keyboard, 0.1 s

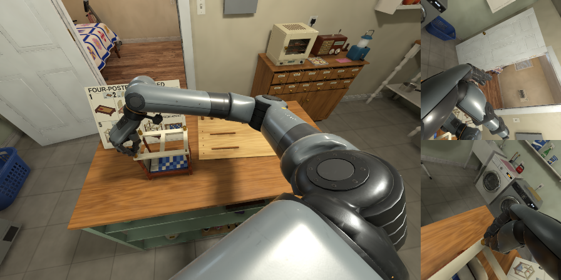R -268 449 330, -1 100 2, -83 0 -56, 0, tips 17 42 123, 24 52 125, 6 49 124, -13 41 63. L -335 28 160, 25 -13 96, 88 -38 -28, 96, tips 17 13 122, 29 -106 123, 6 -107 125, -18 -107 121. Base. Head -33 50. Camera 659, 0 76 65, 100 0 0

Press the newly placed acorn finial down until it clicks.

R> r1
